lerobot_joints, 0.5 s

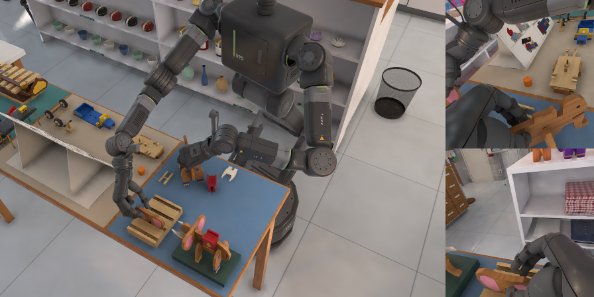R joints 63 1 -49 34 83 -42 7, 661 63 91, -16 69 -70, 98 22 0, 20, tips 15 29 125, 24 65 126, 6 64 125, -10 41 66, -21 39 60. L joints 40 35 -50 112 58 -63 29, 416 30 99, -20 -33 -92, -82 57 -3, 4, tips 16 -37 124, 24 -56 125, 7 -56 125, -10 -43 56, -22 -42 51. Torso joints 337. Base. Camera 994 720 1149, -49 -45 -74, -67 74 0
{"right_j1.pos": 62.7, "right_j2.pos": 1.1, "right_j3.pos": -48.9, "right_j4.pos": 33.8, "right_j5.pos": 83.1, "right_j6.pos": -42.4, "right_j7.pos": 7.4, "right_grip.pos": 21, "right_thumb_x.pos": 15.3, "right_thumb_y.pos": 28.9, "right_thumb_z.pos": 124.6, "right_index_x.pos": 24.0, "right_index_y.pos": 64.6, "right_index_z.pos": 125.8, "right_middle_x.pos": 5.9, "right_middle_y.pos": 64.1, "right_middle_z.pos": 125.2, "right_ring_x.pos": -10.2, "right_ring_y.pos": 40.6, "right_ring_z.pos": 65.6, "right_little_x.pos": -21.2, "right_little_y.pos": 38.9, "right_little_z.pos": 59.6, "left_j1.pos": 40.5, "left_j2.pos": 35.3, "left_j3.pos": -50.4, "left_j4.pos": 111.7, "left_j5.pos": 57.6, "left_j6.pos": -63.0, "left_j7.pos": 28.5, "left_grip.pos": 4, "left_thumb_x.pos": 16.1, "left_thumb_y.pos": -37.4, "left_thumb_z.pos": 124.2, "left_index_x.pos": 23.9, "left_index_y.pos": -56.2, "left_index_z.pos": 125.3, "left_middle_x.pos": 6.9, "left_middle_y.pos": -55.8, "left_middle_z.pos": 125.3, "left_ring_x.pos": -10.2, "left_ring_y.pos": -43.2, "left_ring_z.pos": 56.0, "left_little_x.pos": -21.9, "left_little_y.pos": -41.8, "left_little_z.pos": 50.6, "t1.pos": 337.1, "forward.pos": 0.0, "left.pos": 0.0, "turn_left.pos": 0.0}

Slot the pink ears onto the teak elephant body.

{"right_j1.pos": 62.7, "right_j2.pos": -0.6, "right_j3.pos": -48.4, "right_j4.pos": 31.1, "right_j5.pos": 83.4, "right_j6.pos": -41.4, "right_j7.pos": 5.5, "right_grip.pos": 0, "right_thumb_x.pos": 15.4, "right_thumb_y.pos": 39.3, "right_thumb_z.pos": 124.7, "right_index_x.pos": 24.1, "right_index_y.pos": 51.1, "right_index_z.pos": 126.0, "right_middle_x.pos": 5.9, "right_middle_y.pos": 54.5, "right_middle_z.pos": 125.3, "right_ring_x.pos": -10.3, "right_ring_y.pos": 40.5, "right_ring_z.pos": 65.8, "right_little_x.pos": -20.7, "right_little_y.pos": 38.8, "right_little_z.pos": 59.2, "left_j1.pos": 40.3, "left_j2.pos": 35.3, "left_j3.pos": -50.6, "left_j4.pos": 111.5, "left_j5.pos": 57.4, "left_j6.pos": -63.0, "left_j7.pos": 28.5, "left_grip.pos": 0, "left_thumb_x.pos": 17.0, "left_thumb_y.pos": -54.4, "left_thumb_z.pos": 118.2, "left_index_x.pos": 21.9, "left_index_y.pos": -47.2, "left_index_z.pos": 121.3, "left_middle_x.pos": 5.8, "left_middle_y.pos": -47.8, "left_middle_z.pos": 122.3, "left_ring_x.pos": -10.6, "left_ring_y.pos": -42.7, "left_ring_z.pos": 55.6, "left_little_x.pos": -21.5, "left_little_y.pos": -41.8, "left_little_z.pos": 50.6, "t1.pos": 337.0, "forward.pos": 0.0, "left.pos": 0.0, "turn_left.pos": 0.0}
